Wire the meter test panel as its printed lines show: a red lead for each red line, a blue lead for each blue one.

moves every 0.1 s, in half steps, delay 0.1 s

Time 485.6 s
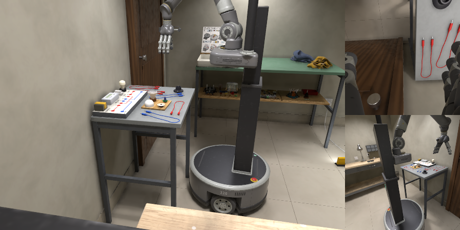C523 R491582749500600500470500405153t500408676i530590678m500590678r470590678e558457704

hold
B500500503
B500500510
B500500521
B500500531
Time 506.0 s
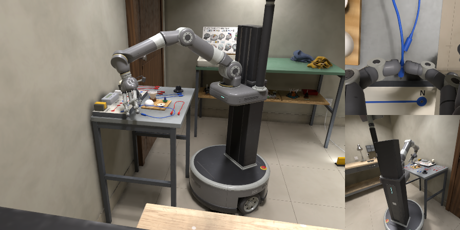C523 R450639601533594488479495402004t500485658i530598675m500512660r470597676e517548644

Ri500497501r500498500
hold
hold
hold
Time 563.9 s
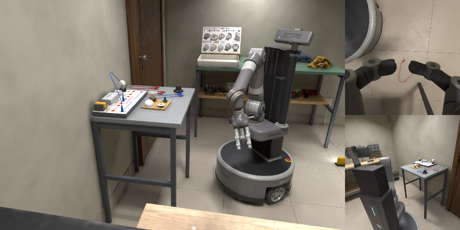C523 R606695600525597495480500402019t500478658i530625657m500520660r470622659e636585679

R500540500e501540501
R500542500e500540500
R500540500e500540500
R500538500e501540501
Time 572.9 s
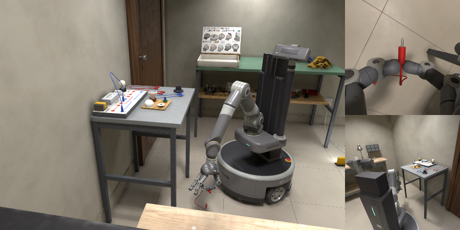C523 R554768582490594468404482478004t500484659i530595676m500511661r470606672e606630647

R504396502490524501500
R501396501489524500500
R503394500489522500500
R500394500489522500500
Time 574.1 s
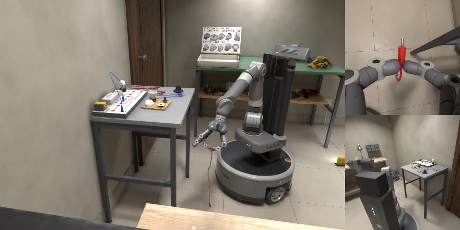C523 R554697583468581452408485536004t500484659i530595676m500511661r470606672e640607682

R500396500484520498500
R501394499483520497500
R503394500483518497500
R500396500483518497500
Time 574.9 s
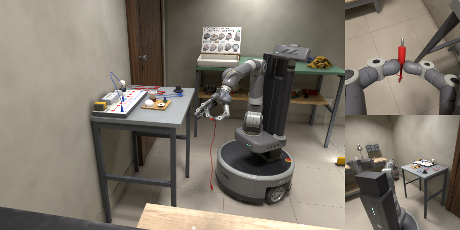C523 R555649583458571444420499560004t500484659i530595676m500511661r470606672e646605698

R500404500
R501418499
R500440497
R499462499
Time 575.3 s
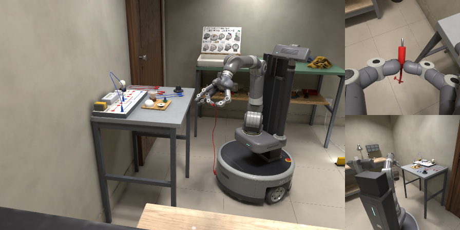C523 R555629583457571444421500561004t500484659i530595676m500511661r470606672e645605695

R500480500
R500492500
hold
hold
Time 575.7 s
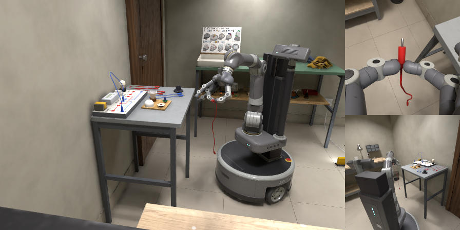C523 R555625583457571444421500561004t500484659i530595676m500511661r470606672e645606694

hold
hold
hold
hold
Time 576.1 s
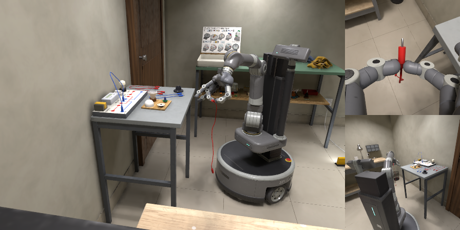C523 R555625582457571444421500561004t500484659i530595676m500511661r470606672e645606694

hold
hold
hold
hold
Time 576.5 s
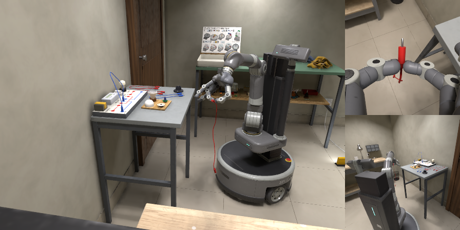C523 R555625582457571444421500561004t500484659i530595676m500511661r470606672e645606694

hold
hold
hold
hold
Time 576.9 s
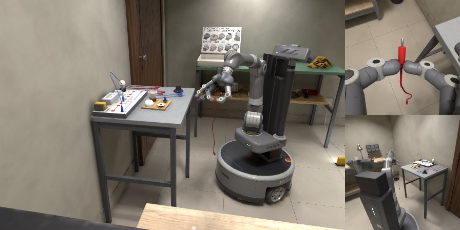C523 R555625582457571444421500561004t500484659i530595676m500511661r470606672e645606694

hold
hold
hold
hold
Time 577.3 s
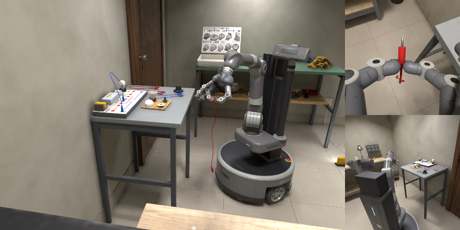C523 R555625582457571444421500561004t500484659i530595676m500511661r470606672e645606694

hold
hold
R499498501
R499494501
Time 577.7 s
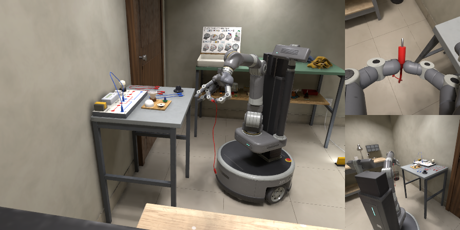C523 R555625583457571444421500561004t500484659i530595676m500511661r470606672e644606694

R500486500e498486504
R500480500e498476504
R501474501e500472503
R500470500e501470501
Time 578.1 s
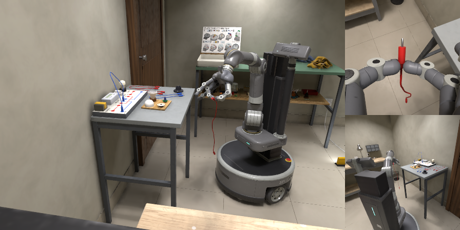C523 R555621583457571444421500561004t500484659i530595676m500511661r470606672e644603694

R500462500e501462501
R500458500e500458500
R500454500e500458500
R500448500e500460497
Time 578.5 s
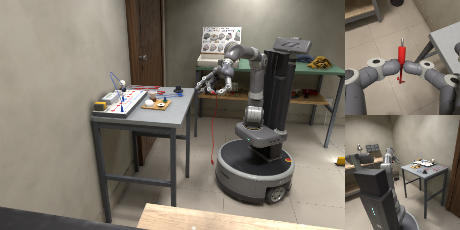C523 R555611583457571444421500561004t500484659i530595676m500511661r470606672e644592694

R500450500e500460497
R500458500e500460500
R500460500e501460501
R500460500e501460501
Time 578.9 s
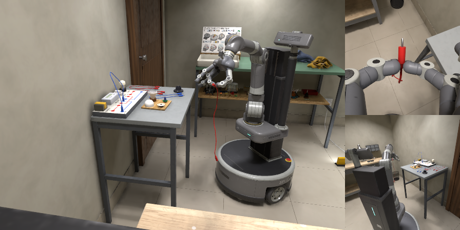C523 R555602583457571444421500561004t500484659i530595676m500511661r470606672e644586693

R500460500e501460501
R500462500e500460503
R500460500e500460503
R500458500e501460501
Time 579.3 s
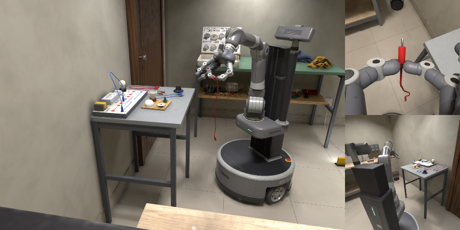C523 R555593583457571444421500561004t500484659i530595676m500511661r470606672e644576693

R500458500e501460501
R500462500e501460501
R500460500e501460501
R499458501e501460501
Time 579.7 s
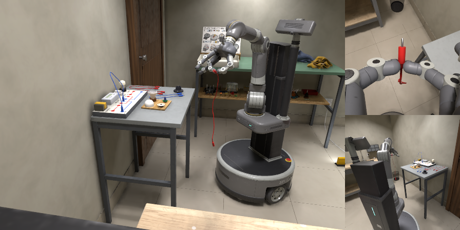C523 R555584582457571444421500561004t500484659i530595676m500511661r470606672e644567693

R500460500e501460501
R500460500e501460501
R500458500e501460501
R499460501e501460501
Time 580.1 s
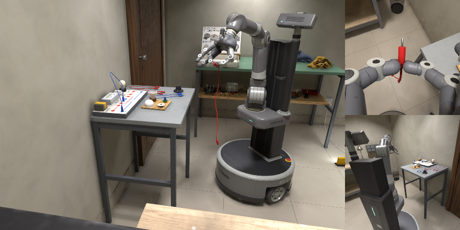C523 R555575583457571444421500561004t500484659i530595676m500511661r470606672e644558693

R500460500e501460501
R500458500e501460501
R500460500e501460501
R500460500e501460501
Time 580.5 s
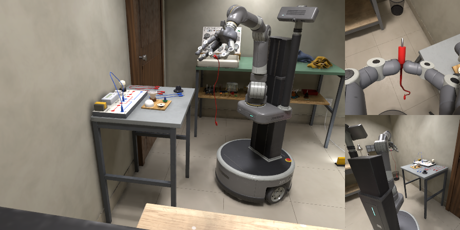C523 R555564583457571444421500561004t500484659i530595676m500511661r470606672e644547693

R500460500e500460503
R500458500e501460501
R500458500e501460501
R500460500e501460501
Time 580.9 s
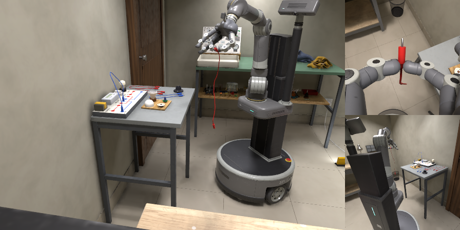C523 R555556583457571444421500561004t500484659i530595676m500511661r470606672e644540693

R500460500e501460501
R499458501e501460501
R501458501e501460501
R501458501e501460501
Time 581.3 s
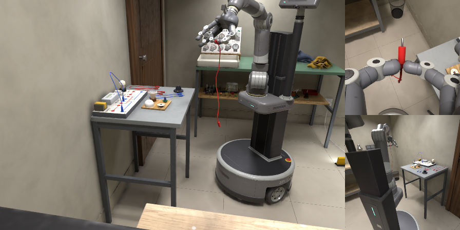C523 R555547583457571444421500561004t500484659i530595676m500511661r470606672e644531693

R500460500e501460501
R499460499e501460501
R500460500e501460501
R500460500e500460503
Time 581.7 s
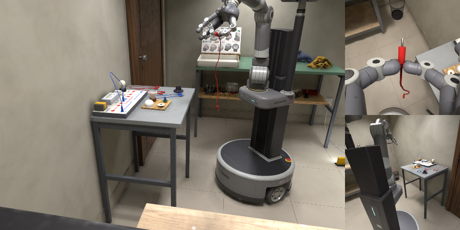C523 R555538583457571444421500561004t500484659i530595676m500511661r470606672e644521693

R500460500e500460503
R500462500e501460501
R500466500e503460503
R500470500e503460506
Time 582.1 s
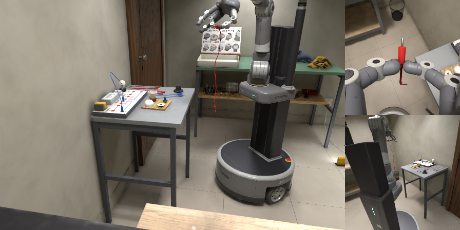C523 R555530583457571444421500561004t500484659i530595676m500511661r470606672e644512694

R500476500e501470504
R500484500e501484501
R499492501e501494501
hold
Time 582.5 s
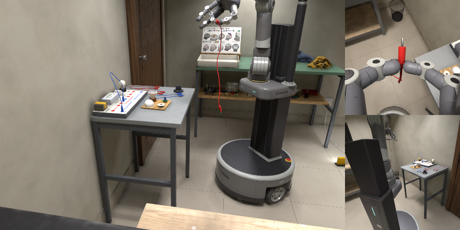C523 R554525583457571444421499561004t500484659i530595676m500511661r470606672e644505694

hold
hold
hold
B500500505
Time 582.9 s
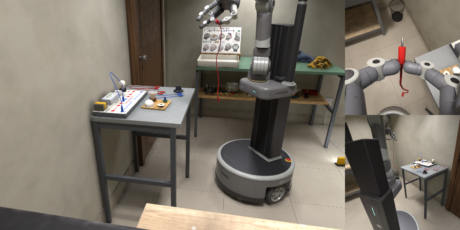C523 R555525583457571444421500561004t500484659i530595676m500511661r470606672e644505694

B500500517
R501498499 B500500534
R504498499 B500500549
R504500499 B500500559
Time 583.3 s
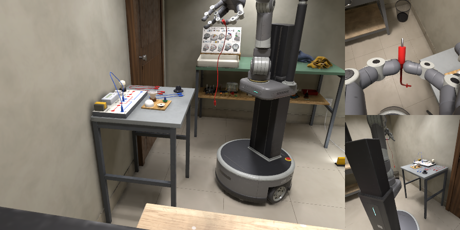C523 R563525575461571441416500555004t500484659i530595676m500511661r470606672e645505693

B500500564
R501498499 B500500565
B500500562
B500500553
